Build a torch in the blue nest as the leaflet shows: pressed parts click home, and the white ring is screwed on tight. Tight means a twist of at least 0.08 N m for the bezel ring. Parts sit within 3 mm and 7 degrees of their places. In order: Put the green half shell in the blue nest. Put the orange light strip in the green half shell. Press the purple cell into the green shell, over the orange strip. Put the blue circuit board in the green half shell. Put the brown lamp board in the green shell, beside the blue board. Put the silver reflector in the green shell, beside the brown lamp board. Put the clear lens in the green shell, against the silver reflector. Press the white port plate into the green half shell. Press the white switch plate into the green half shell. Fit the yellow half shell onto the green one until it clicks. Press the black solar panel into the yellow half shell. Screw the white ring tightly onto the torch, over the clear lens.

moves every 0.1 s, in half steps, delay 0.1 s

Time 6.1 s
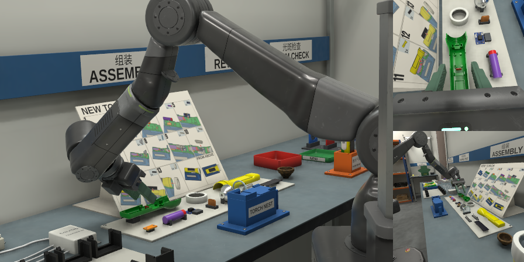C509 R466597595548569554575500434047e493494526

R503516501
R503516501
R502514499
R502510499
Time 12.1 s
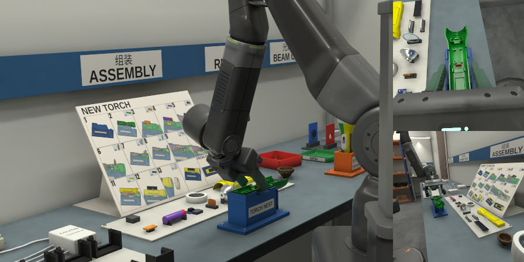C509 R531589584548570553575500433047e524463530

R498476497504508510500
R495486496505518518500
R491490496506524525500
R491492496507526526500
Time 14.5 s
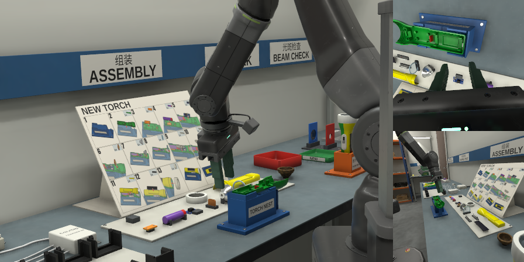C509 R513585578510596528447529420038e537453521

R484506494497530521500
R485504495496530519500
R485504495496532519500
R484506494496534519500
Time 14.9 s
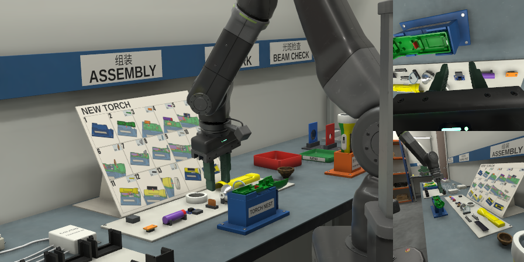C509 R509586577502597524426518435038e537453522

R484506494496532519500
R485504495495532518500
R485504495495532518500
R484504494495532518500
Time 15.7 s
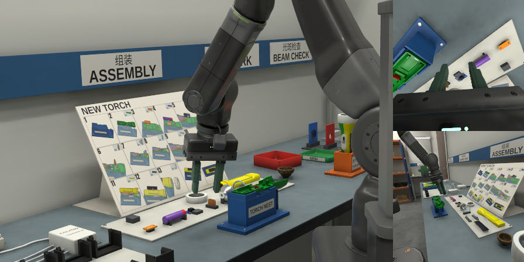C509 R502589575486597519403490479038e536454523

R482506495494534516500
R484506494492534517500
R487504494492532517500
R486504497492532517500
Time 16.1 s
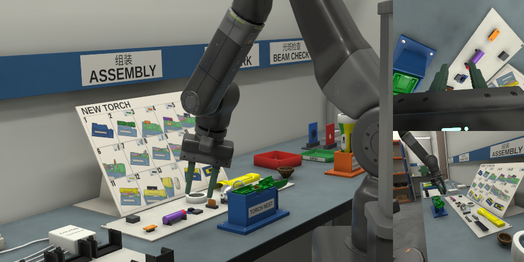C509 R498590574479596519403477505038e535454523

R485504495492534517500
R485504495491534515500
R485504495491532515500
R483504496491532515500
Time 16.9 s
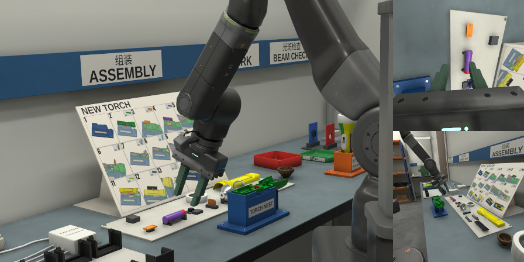C509 R490593573466592520426461555038e532456524

R483504496489534516500
R482504495488534515500
R483504496490532514500
R485504495491532515500
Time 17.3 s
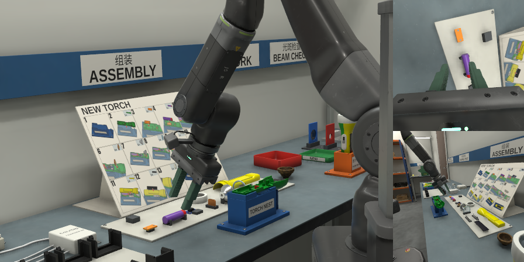C509 R486594572461589522447459574038e530457525

R486504497489534516500
R486504497488534515500
R485504495488532515500
R485504495490532514500
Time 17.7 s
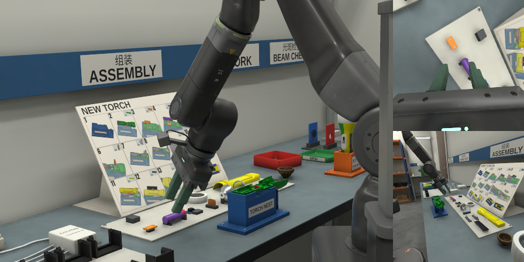C509 R483595571457587525473461588038e528459525

R486504497490532514500
R485504495490530514500
R492502498494520509500
R499500498498506504500
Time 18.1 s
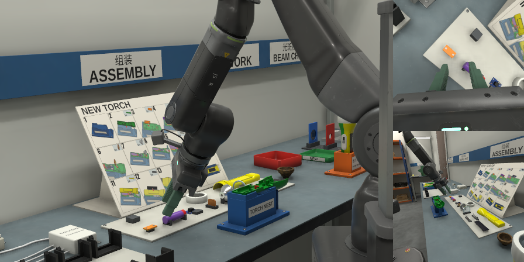C509 R479596571455584529498467594038e525460524

R502498499
hold
hold
R494502499494514506500
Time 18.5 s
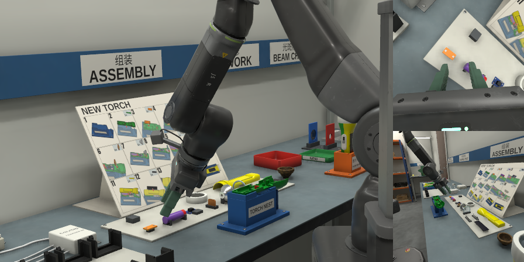C509 R479597571454584529502468595038e525460524

R489504498490528514500
R486504497488532515500
R485504495488532515500
R485504495489534516500
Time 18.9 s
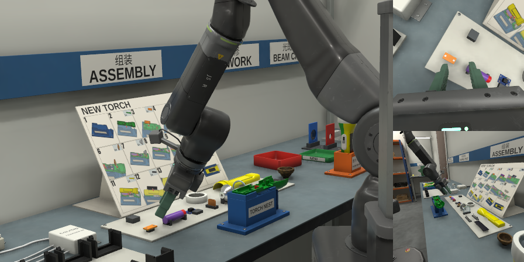C509 R477597570453582532519474595038e524461525

R486504497489534516500
R487504499490530514500
R489504498491526513500
R491502496492522510500
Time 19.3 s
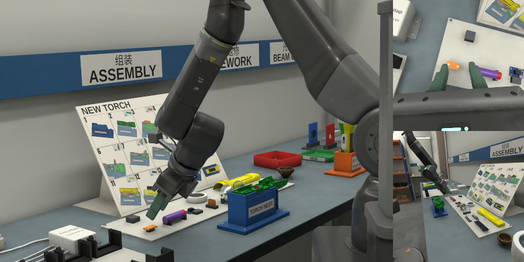C509 R473599570453580537544486588038e521463524

R493502497494518509500
R494502499494516509500
R494502499494516509500
R494502499494516509500
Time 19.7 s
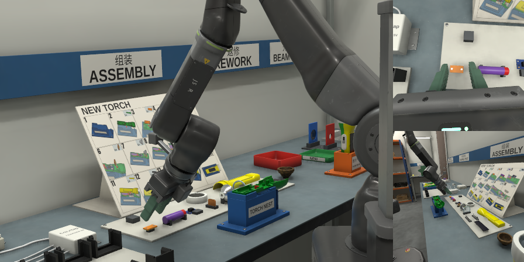C509 R471599569453579540558494581038e519464524

R494502499495514508500
R496500498498508504500
hold
hold
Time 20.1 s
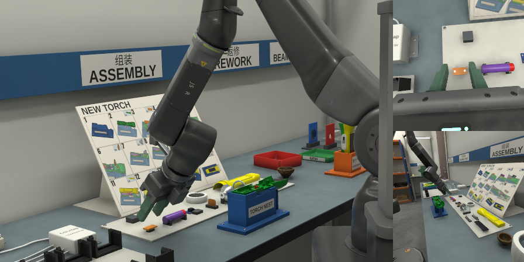C509 R470600569453578541566500575038e518465523

hold
R502510503
R502520506
R500522504
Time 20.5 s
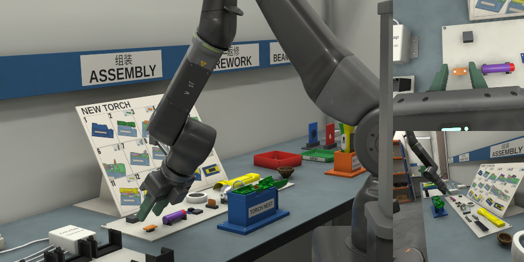C509 R470601569453578541566500575038e517465523

R500520500501500502500
R502512499
hold
hold
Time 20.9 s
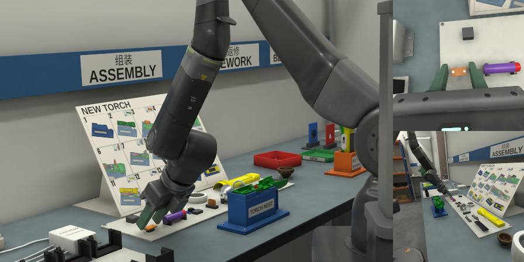C509 R469605570453578541566500575038e513469524

R502498499500500500487
hold
hold
R503500501
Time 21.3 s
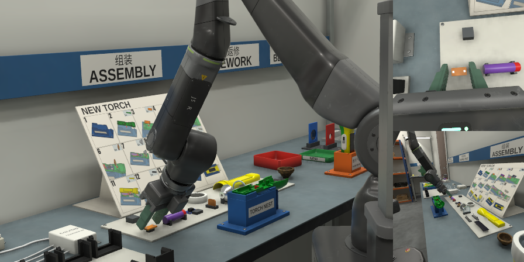C509 R469605570453578542566500575038e513469524

hold
R502500499500500500493
hold
R503502498
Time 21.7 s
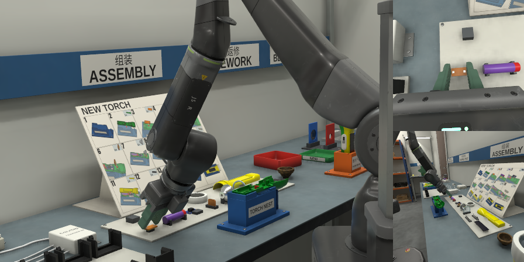C509 R469604570452577542566500575024e513469524

R503502501500500500503
hold
hold
R502500499
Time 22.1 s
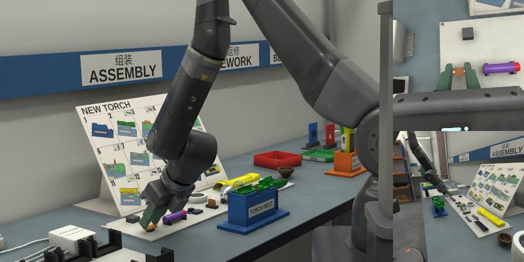C509 R469605570452578542566500575022e513469524

hold
hold
hold
hold
R503500501500500500513
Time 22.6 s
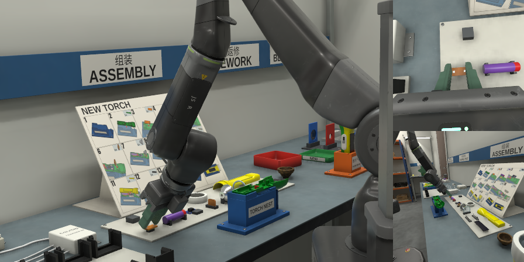C509 R469605570453578542566500575025e513469524

hold
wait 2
R501500502
hold
hold
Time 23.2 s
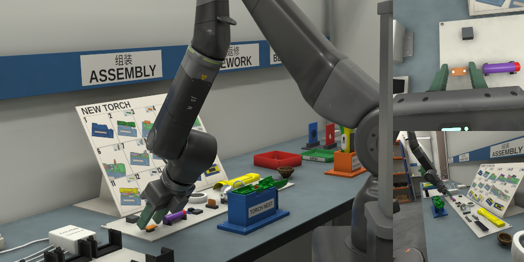C509 R469605570453578542566500575038e513469524

R502500499
hold
hold
hold
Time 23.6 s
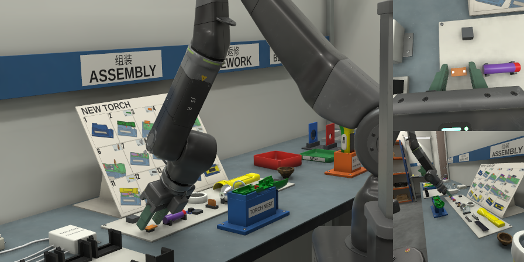C509 R469605570453578542566500575038e513469524

R502498499500500500487
hold
hold
R503500501
hold
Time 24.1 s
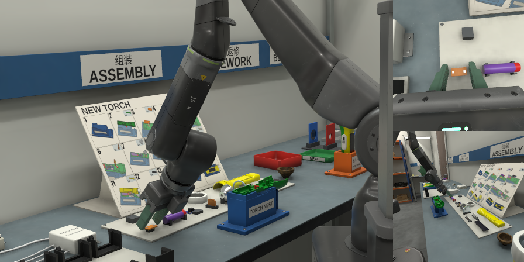C509 R469605570453578542566500575030e513469524

hold
R502500499500500500494
hold
hold
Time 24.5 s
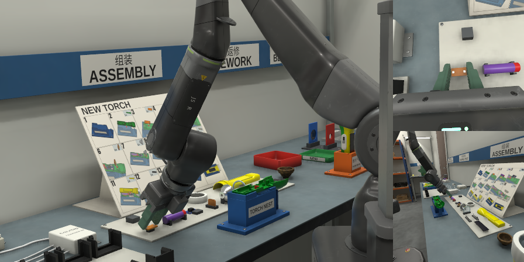C509 R469605570453578542566500575029e513469524

R502484499
R507470500
R528468503499498498500
R555472508498496494500
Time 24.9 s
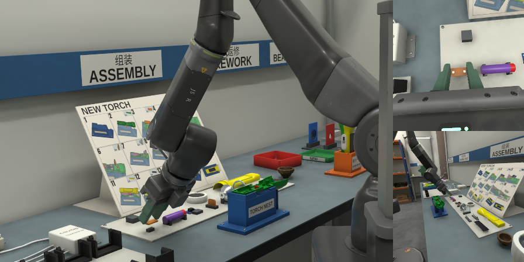C509 R470601570453578542566500575029e516467524

R577468510497496492500
R593466512495496492500e574458512
R579474509e574466520
R549484507e557478523
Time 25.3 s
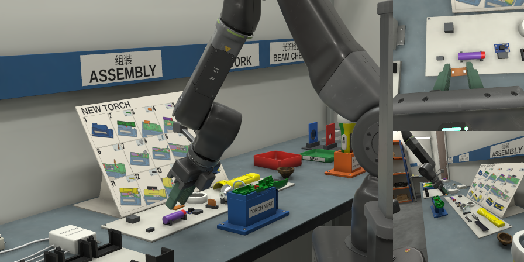C509 R487594573456581538563498577029e529458525

R534488505500498500500e540486515
R533486503
R535486504498498501500
R542484507
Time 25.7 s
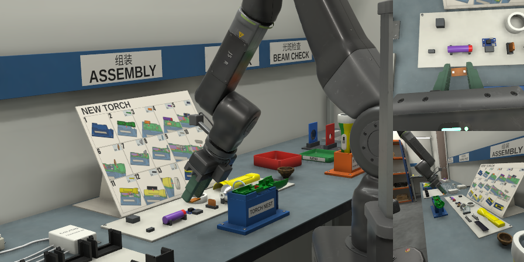C509 R495591574456581537563498578029e539454528

R566474510500500504500
R588466513503502505500
R601470517504504507500
R594484514503506505500
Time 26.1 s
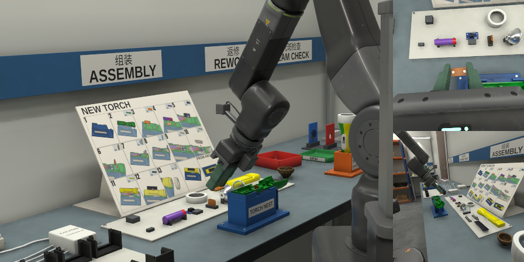C509 R510585577453580538563500577029e551450528

R571496512502506503500
R545502507501504502500
R521502503
hold
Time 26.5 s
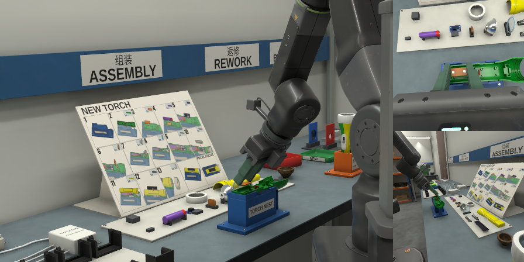C509 R524585579453578541566500575029e562448530

hold
hold
R502500499
R500500500
hold
